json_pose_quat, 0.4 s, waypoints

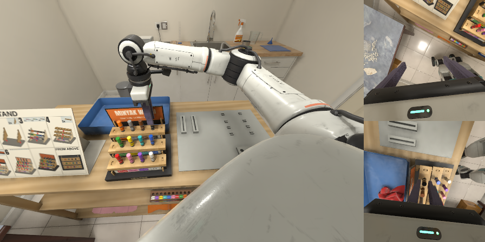R 504 -164 206, 0 0 -100, -84 54 0, 25. L 380 330 324, 0 0 -100, 0 -100 0, 128. Base. Head -37 45. Camera 135 -49 559, 56 -43 -71, -60 -80 0
{"right": {"position": [0.504, -0.164, 0.206], "rotation": [0.000, -0.482, 0.876, 0.000], "gripper": 0.025}, "left": {"position": [0.380, 0.330, 0.324], "rotation": [0.000, 1.000, 0.001, 0.000], "gripper": 0.128}, "base": [0.000, 0.000, 0.000], "head": [-0.647, 0.786]}

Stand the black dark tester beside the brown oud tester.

{"right": {"position": [0.468, -0.185, 0.250]}}
